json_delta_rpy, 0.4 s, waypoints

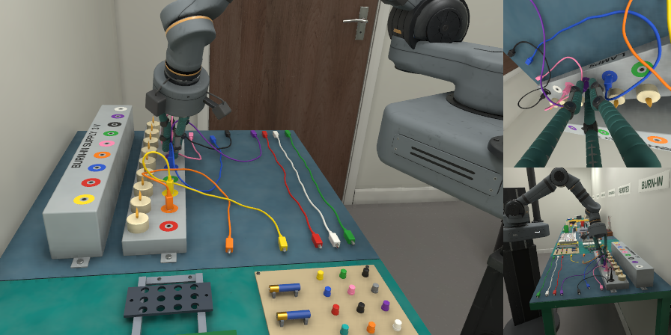R 527 346 56, 42 -8 -91, -89 17 -43, 14. Base. Camera -219 686 415, 72 -54 -44, -57 -82 6

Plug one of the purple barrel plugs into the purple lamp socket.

{"arm": {"rotation": {"roll": 0.0, "pitch": -0.1, "yaw": 0.0}, "grip": 0.23}, "base": {"forward": 0.1, "left": 0.0, "turn_left": 0.0}}
